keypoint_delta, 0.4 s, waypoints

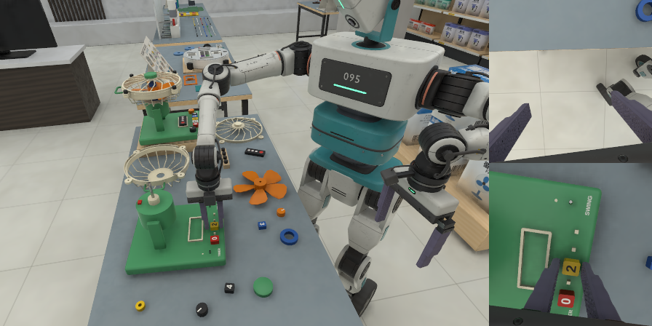R -114 700 640, 0 100 0, 100 0 10, 34. L 351 548 449, 0 100 0, -30 0 95, 128. Base. Camera 756, -1 59 81, 100 2 0

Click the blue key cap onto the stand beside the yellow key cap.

R508468501492500487510499516 L500500500 B500500500
